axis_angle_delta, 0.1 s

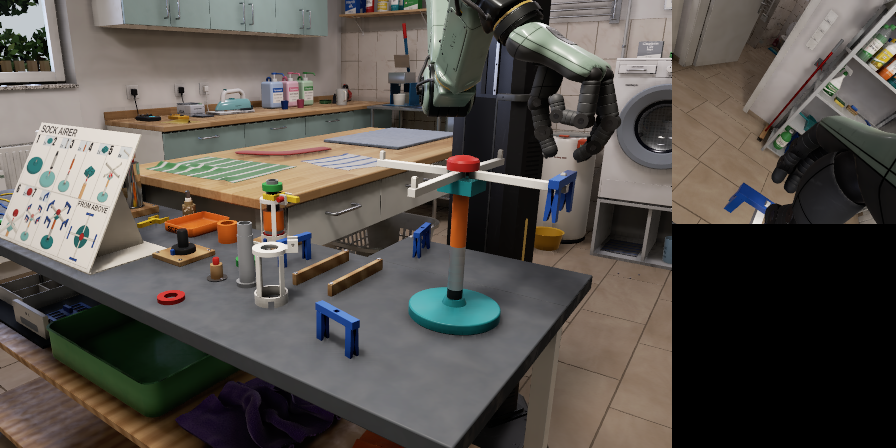R 256 552 295, -1 3 -100, -42 90 3, 24, tips 20 35 149, 31 78 150, 8 78 150, -13 48 79. Base. Camera 854 1073 402, -41 -86 -28, -90 43 0

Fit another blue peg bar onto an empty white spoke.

position: 0.0 0.0 0.5; rotation: -0.76 0.64 0.08 0.1; thumb: 0.0 0.0 0.0; index: 0.0 -0.1 0.0; middle: 0.0 0.0 0.0; ring: 0.0 0.0 0.0
